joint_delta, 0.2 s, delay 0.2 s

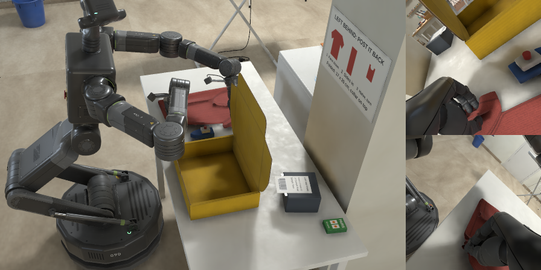R joints 103 58 -95 134 101 -57 -22, 320 -120 39, 0 -9 -100, -7 99 -9, 0, tips 12 48 123, 21 45 124, 1 53 127, -13 47 121, -28 49 109. L joints 93 -7 -84 47 102 -59 -37, 572 -177 15, 0 -1 -100, -9 100 -1, 14, tips 16 -34 123, 21 -63 124, 4 -63 125, -13 -61 121, -27 -63 109. Torso joints 177. Base. Camera 94 -1519 1187, 19 73 -66, 97 -25 0

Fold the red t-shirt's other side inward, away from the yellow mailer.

R501500500500500500500500t509532480i497482490m504486493r500500500l500500500 L496512498515496501504486t501489497i499507498m500504499r500502500l500503500 B500500500
